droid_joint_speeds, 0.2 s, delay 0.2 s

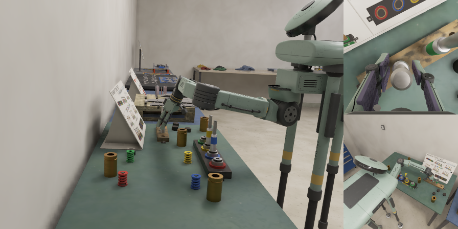R joints -19 101 88 107 -79 -76 -61, 708 -330 67, 36 -21 -91, -50 -87 0, 42. Torso joints 605. Base. Camera 806 1280 485, -9 -97 -22, -100 8 5

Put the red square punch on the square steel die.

[0.00, -0.01, 0.01, 0.01, 0.03, 0.01, -0.01, 1.00, 0.000, 0.000, 0.000, 0.00]
